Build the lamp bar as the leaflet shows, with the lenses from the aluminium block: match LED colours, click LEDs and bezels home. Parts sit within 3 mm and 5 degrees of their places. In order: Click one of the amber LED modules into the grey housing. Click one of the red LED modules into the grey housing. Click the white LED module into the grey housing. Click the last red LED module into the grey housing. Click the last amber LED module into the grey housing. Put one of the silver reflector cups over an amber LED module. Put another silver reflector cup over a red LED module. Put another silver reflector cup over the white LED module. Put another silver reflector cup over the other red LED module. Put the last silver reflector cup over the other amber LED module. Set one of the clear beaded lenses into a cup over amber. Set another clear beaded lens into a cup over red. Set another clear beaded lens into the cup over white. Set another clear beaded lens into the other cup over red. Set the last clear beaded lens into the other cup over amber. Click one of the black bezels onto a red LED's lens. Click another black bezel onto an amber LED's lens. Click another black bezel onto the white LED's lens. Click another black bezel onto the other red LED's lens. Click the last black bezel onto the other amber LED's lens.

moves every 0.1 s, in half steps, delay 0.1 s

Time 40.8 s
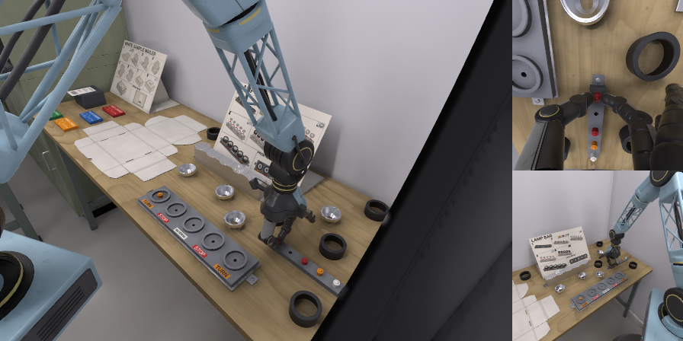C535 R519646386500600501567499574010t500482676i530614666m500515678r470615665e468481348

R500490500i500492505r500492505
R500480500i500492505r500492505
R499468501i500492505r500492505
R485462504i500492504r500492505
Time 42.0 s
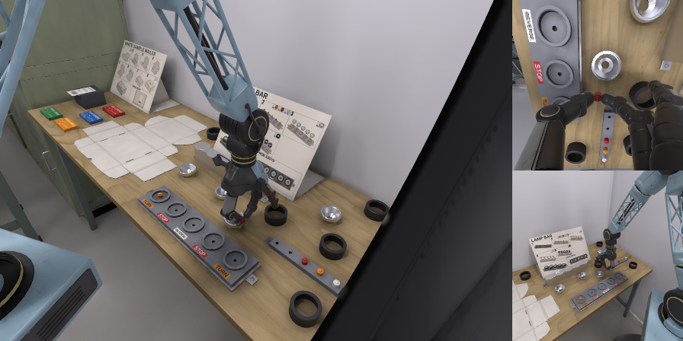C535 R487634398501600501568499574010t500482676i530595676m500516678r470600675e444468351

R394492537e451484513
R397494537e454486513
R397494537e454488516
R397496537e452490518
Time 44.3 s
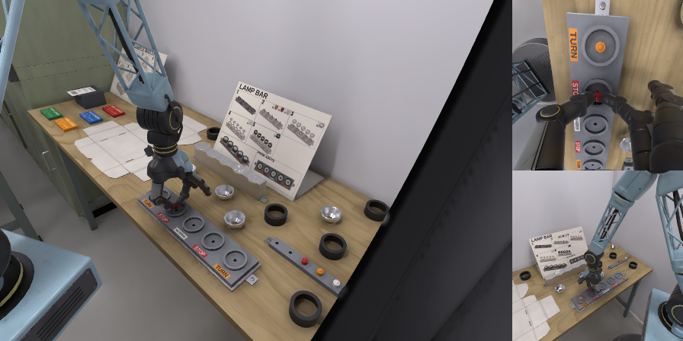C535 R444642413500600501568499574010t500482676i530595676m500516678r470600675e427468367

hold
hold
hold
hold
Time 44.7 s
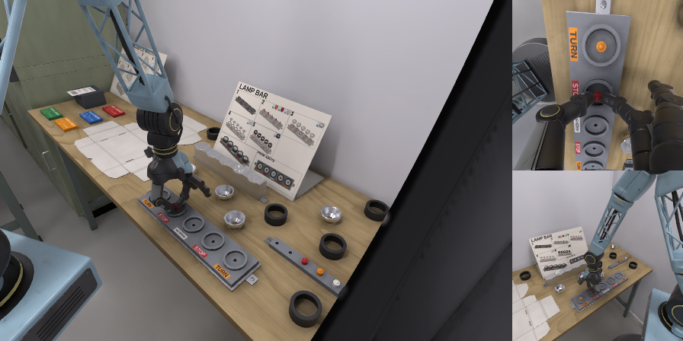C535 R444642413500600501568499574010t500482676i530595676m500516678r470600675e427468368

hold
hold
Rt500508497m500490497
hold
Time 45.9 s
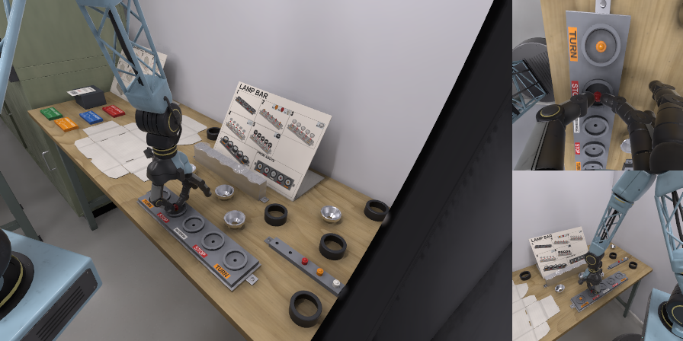C535 R444643413503600503567496574009t500483676i530596676m500515678r470598675e425468368

R499516499510500490500
R500518500508502494500
R500522500504502496500t500520491i500499500m500469484r500498501
R501522499
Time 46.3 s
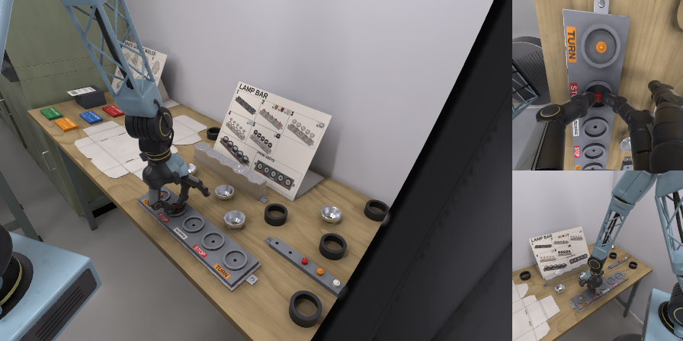C535 R444644413508599509568488573008t500486674i530595676m500517679r470596676e421467370

hold
R501506501497500503500
R501496501494500506500
R501494501
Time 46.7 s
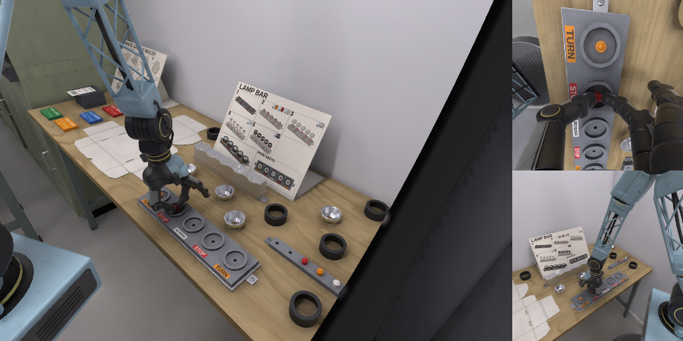C535 R444644413506600507568491573008t500485674i530594676m500517679r470595677e422468370

hold
hold
hold
Rt500515494m500473487
R500496500499500501500t500513495m500476489
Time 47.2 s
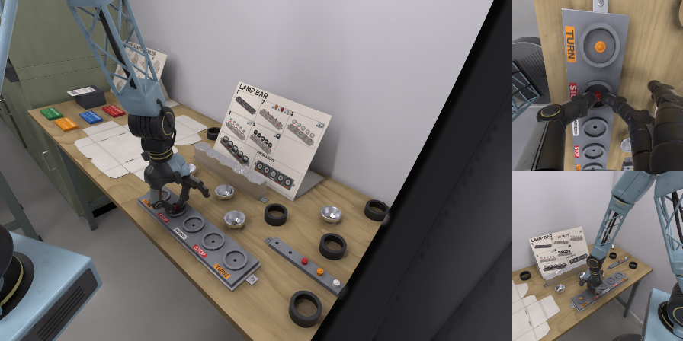C535 R444644413506600506568491573008t500485675i530594676m500516679r470595677e423468369

R500494500497500503500t500512496m500479491
R500492500496500504500t500511496m500481492
R500492500t500507497i500501500m500488495r500501499
R500494500497500503500t500501500i500505498m500496499r500505497
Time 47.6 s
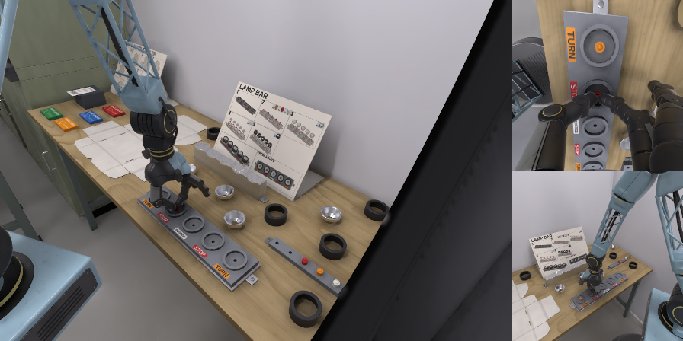C535 R444642413504600505568494573000t500490673i530595676m500510676r470595677e424467368

R500498500497500503500t500499500i500509496m500497498r500508495
Rm500495498r500508496
R500506500t500502500
R500512500m500494498
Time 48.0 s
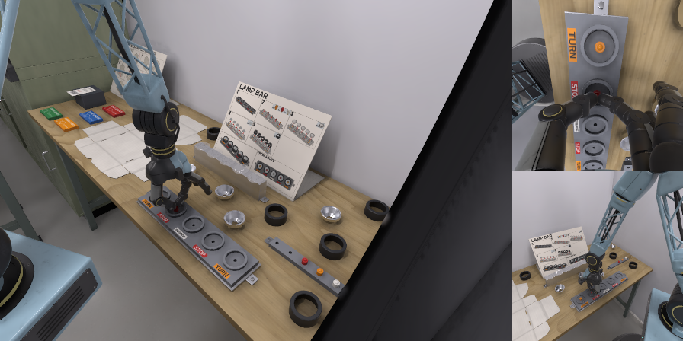C535 R444642414503600503568496573000t500488674i530603673m500509676r470603672e425467367

R499514499t500503499m500493498
R499514499t500501500i500501499m500496499
Rt500501500i500502499m500495499r500501499
Rt500502500i500500499m500494498r500500499
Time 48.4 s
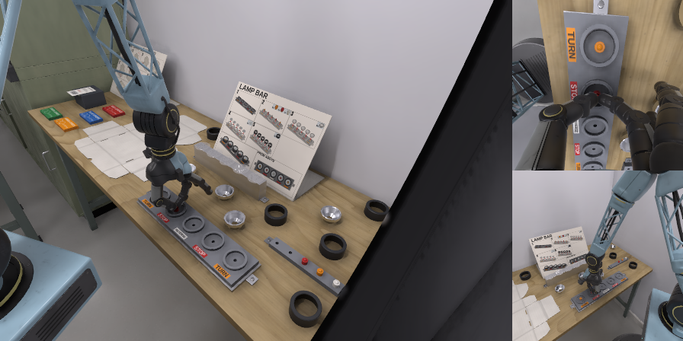C535 R444643414503600504568495573000t500489674i530604672m500510676r470604671e426468368

Rt500503499i500498501m500493497r500498501
Ri500496502m500491497r500496502
Rt500504499i500495503m500490497r500495503
R499508499t500502499i500499501m500492497r500499501
R499498499t500495501i500510494m500501500r500510494
R499490499t500488502i500518488m500510501r500520488
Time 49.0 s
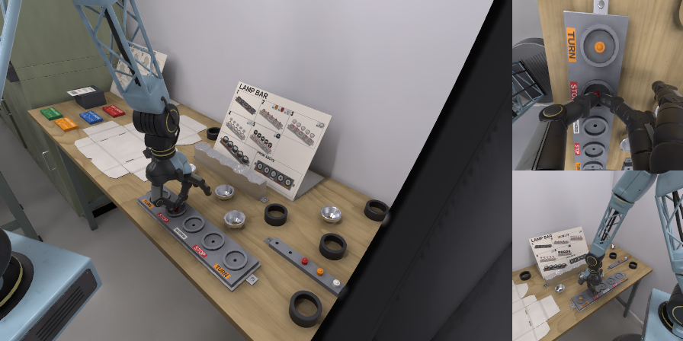C535 R444642414503600503568496573000t500489674i530602673m500510676r470602672e425468368

R499486499t500485502i500518488m500514502r500519487
R500488500i500516488r500515489
Rr500505495
hold
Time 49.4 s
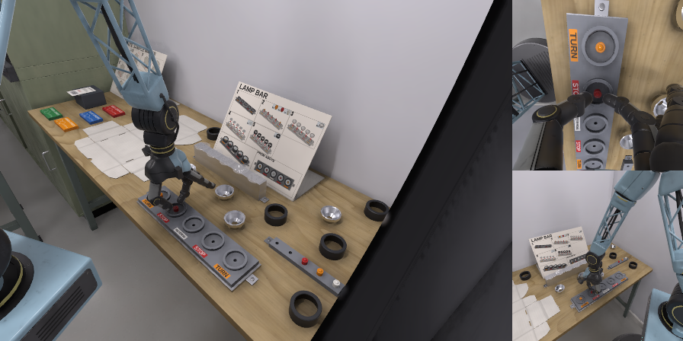C535 R444640413503600503568496573023t500476676i530621660m500522678r470619662e425466366

Rr500505496
Rr500503497
R500498500r500503497
R500484500r500505496
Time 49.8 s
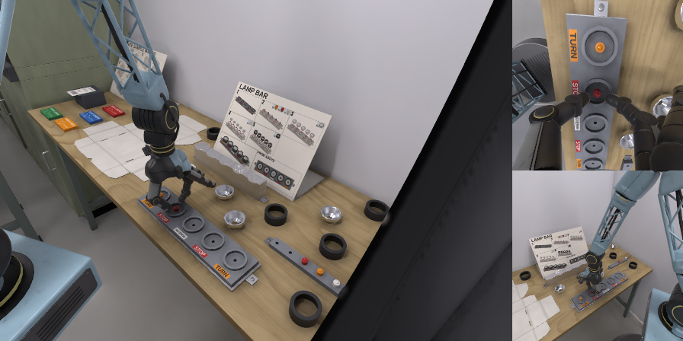C535 R444640413503600503568496573026t500474676i530624657m500523678r470619662e425466366

R504466499r500503497
R524454487r500503497
R546454475r500505496
R572470464r500505496
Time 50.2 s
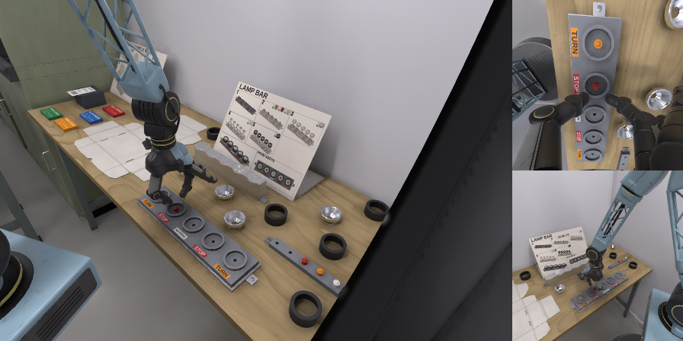C535 R448632411503600504568495573026t500474676i530624657m500524678r470618663e424462357

R588488455499502501500r500505496
R598500448r500505496e550504468
R602504446
R602504446500502500500r500502498
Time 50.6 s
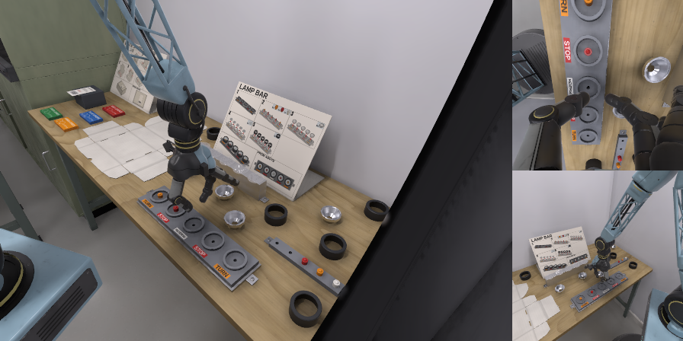C535 R470631400502600503568496573026t500474676i530624657m500524678r470624657e433463350

R601506448499504499500
R601506448499504499500
R601506445497504500500
R602504446
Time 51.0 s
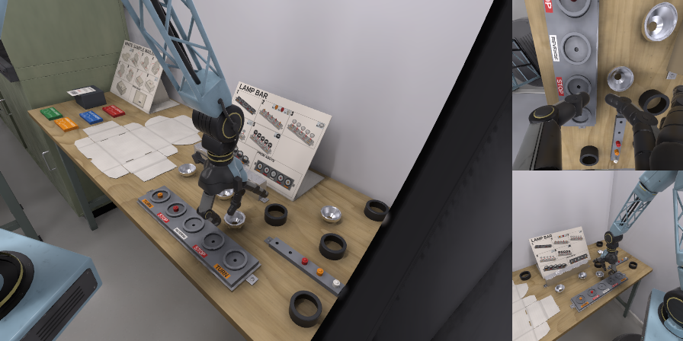C535 R490632388501600502570498571026t500474676i530624657m500524678r470625657e443465345

R601504448
R601504448500502500500
R601506445500504500500
R602506446
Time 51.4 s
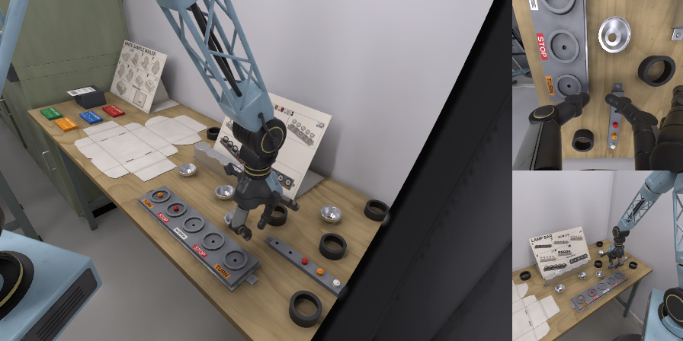C535 R508633379501600502571498570026t500474676i530624657m500524678r470625657e454469340

R601506448499502499500e553524471
R601504448499502499500
R602506446499504499500
R601506448
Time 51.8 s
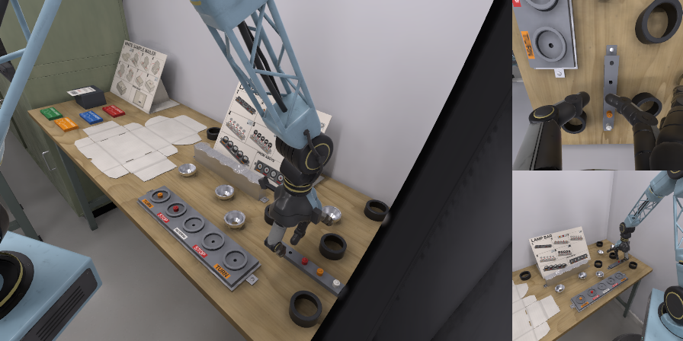C535 R531634366501600501573499569026t500474676i530624657m500524678r470625657e465475334

R600506449500502500500
R593510451500502500500
R586518455
R562534468499502499500
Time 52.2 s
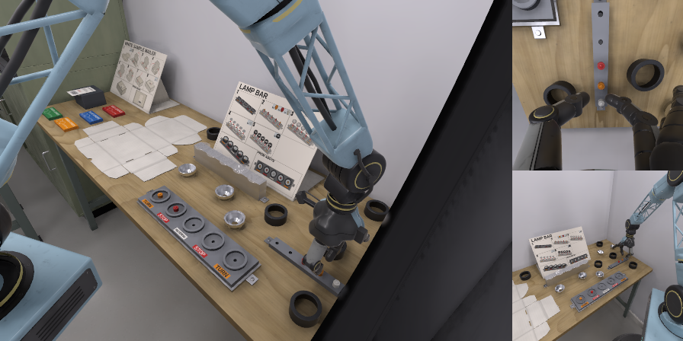C535 R548636358500600501573499568026t500474676i530624657m500524678r470625657e475482329

R539546480
R517546491
R506536497
R499518501
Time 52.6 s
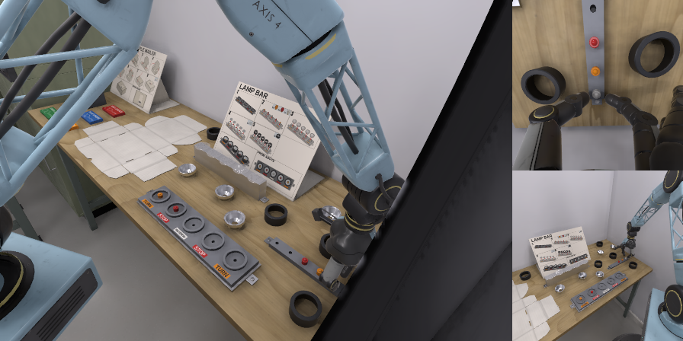C535 R553645355500600501574500567026t500474676i530624657m500524678r470625657e482488329

R497508500
hold
hold
hold
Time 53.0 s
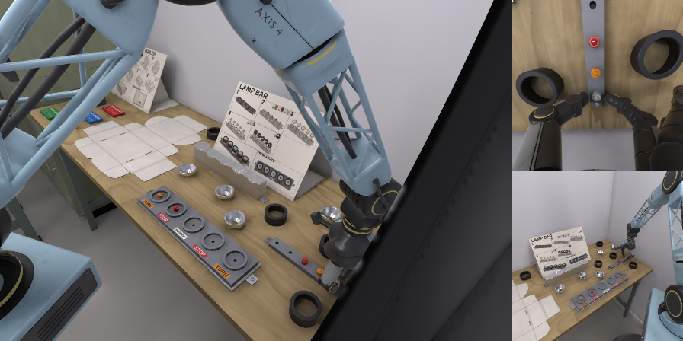C535 R553646355500600501574499567026t500474676i530624657m500524678r470625657e482489329

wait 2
R497500500t500503500m500497500
Rt500504500m500495500
Rt500504500
Rt500504500m500495500
Rt500504500m500495500
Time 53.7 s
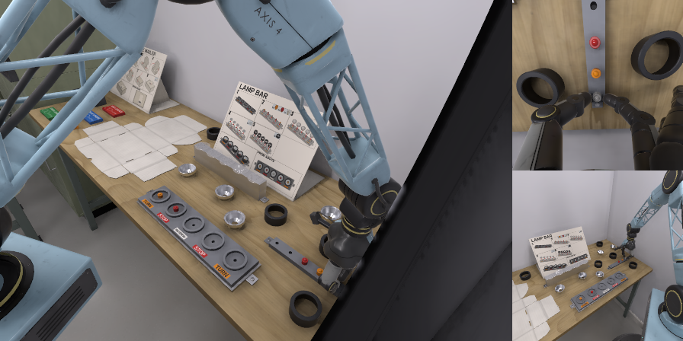C535 R553646355500600501574499568018t500478676i530624657m500519678r470625657e482489329

R499500499t500504500m500495500
Rt500504500m500495500
Rt500501500m500498499
Rt500503499i500498502m500494498r500497502
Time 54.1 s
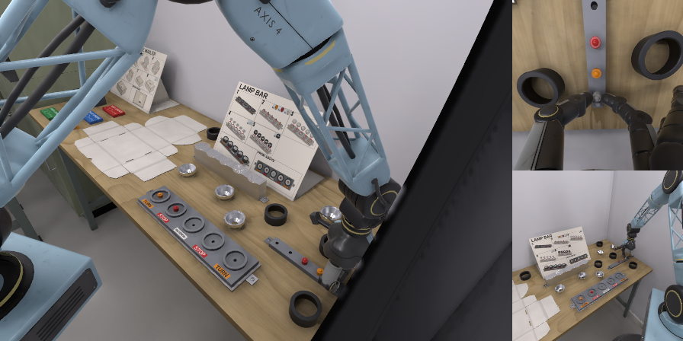C535 R553646355501600501574499568012t500480676i530624657m500516679r470625657e482488329

R500502500t500505498i500493506m500490496r500493506
Rt500506498m500490496r500493506
Rt500507498i500492506m500489496r500492506
R500500500i500492506r500492506
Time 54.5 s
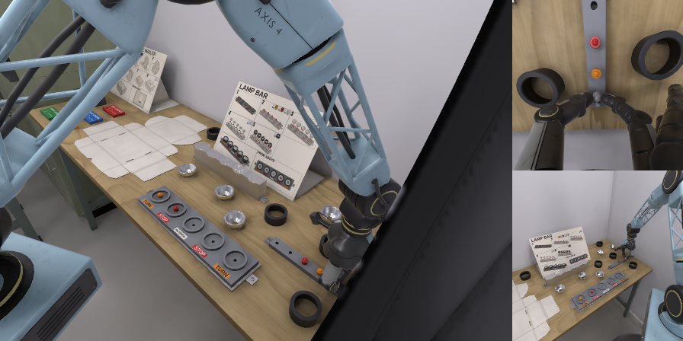C535 R553646355500600501574499568011t500481676i530617663m500515678r470618663e482489329

R500496500i500492506r500492506
R500490500i500492505r500492505
R499476501i500492505r500492505
R494462503i500492505r500492505
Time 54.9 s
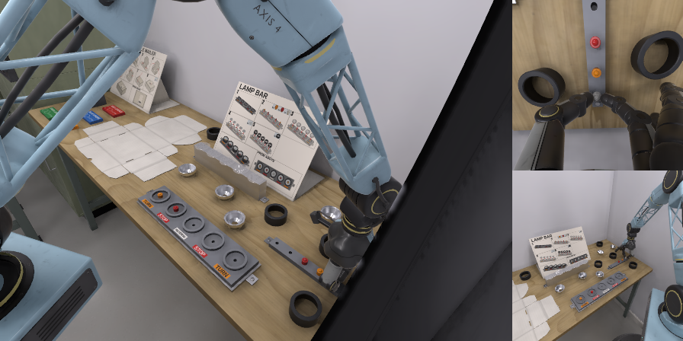C535 R553643355501600501574499568010t500481676i530607670m500514678r470607670e481487329

R479456510t500507497i500492505r500492505
R451460522i500492504r500492505
R423472536500498500500
R406482545
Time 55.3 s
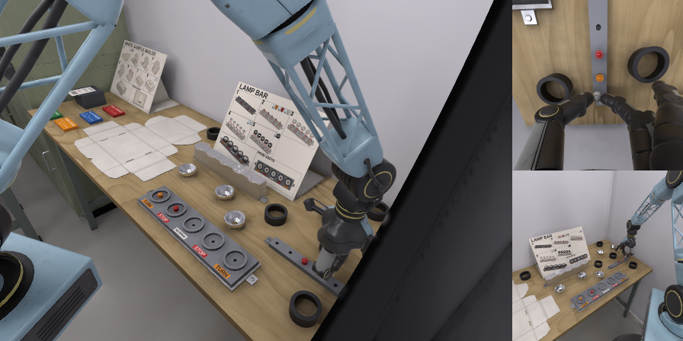C535 R544636359501600501573499568010t500481676i530598675m500514678r470599675e473480330

R396490550500496500500i500496501r500499500e448464519
R393492550
R392494551500496503500
R392494551r500498500
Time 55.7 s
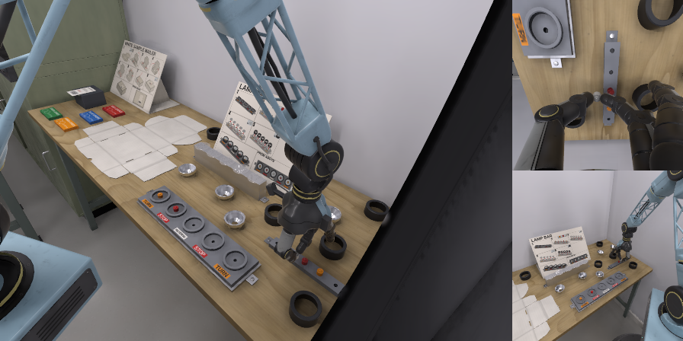C535 R523634369501600501572499569010t500481676i530594676m500514678r470598675e462473335

R390496550499496501500
R390494550500496500500
R389494551
R392494551500498503500
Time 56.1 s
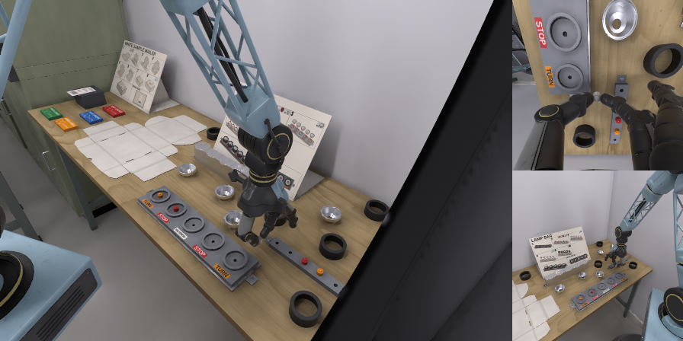C535 R500634380501600501570498571010t500481676i530594676m500514678r470595676e450467341

R393494550500496503500
R392496551
R393496550500496500500
R395498548
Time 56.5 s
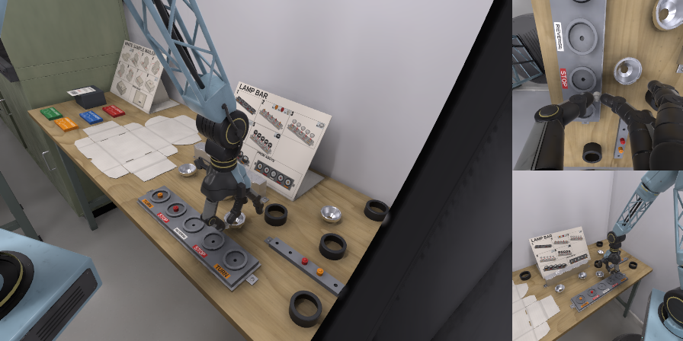C535 R479633390501600500569499573010t500481676i530594676m500514678r470595676e439464347

R403504545
R414518539500498503500
R438528529e499510530
R468534516
